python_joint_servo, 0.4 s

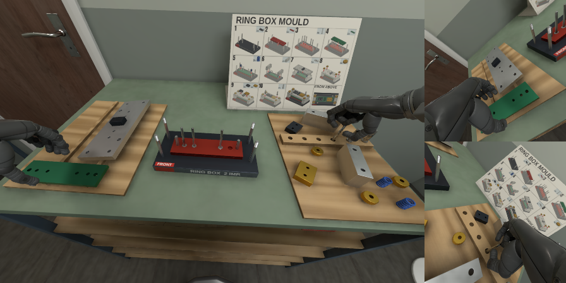R joints 122 86 -88 107 96 -65 1, 515 -395 49, 8 3 -100, 92 37 9, 9, tips 17 30 107, 18 65 107, 7 44 74, -10 40 66, -22 39 60. L joints 135 85 -91 130 88 -80 38, 436 318 66, 0 0 -100, -99 15 -1, 60, tips 15 -9 124, 21 -84 125, 4 -84 125, -12 -85 122, -28 -87 109. Torso joints 112. Base. Head -4 30. Camera 226 -7 336, 68 -7 -73, -8 -100 2
right.servo_j([2.137, 1.493, -1.529, 1.875, 1.677, -1.134, 0.015])
right.gripper.move(0.009)
right.move_thumb(0.017, 0.030, 0.107)
right.move_index(0.018, 0.065, 0.107)
right.move_middle(0.007, 0.044, 0.074)
right.move_ring(-0.010, 0.040, 0.066)
right.move_little(-0.022, 0.039, 0.060)
left.servo_j([2.359, 1.491, -1.581, 2.269, 1.531, -1.395, 0.656])
left.gripper.move(0.060)
left.move_thumb(0.015, -0.009, 0.124)
left.move_index(0.021, -0.084, 0.125)
left.move_middle(0.004, -0.084, 0.125)
left.move_ring(-0.012, -0.085, 0.122)
left.move_little(-0.028, -0.087, 0.109)
torso.move(0.112)
base.move(0.000, 0.000, 0.000)
head.move(-0.078, 0.525)

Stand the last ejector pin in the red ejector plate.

right.servo_j([2.136, 1.495, -1.529, 1.874, 1.678, -1.134, 0.012])
right.gripper.move(0.000)
right.move_thumb(0.017, 0.035, 0.107)
right.move_index(0.019, 0.056, 0.108)
right.move_little(-0.021, 0.039, 0.060)
left.move_little(-0.028, -0.087, 0.110)
head.move(-0.076, 0.525)
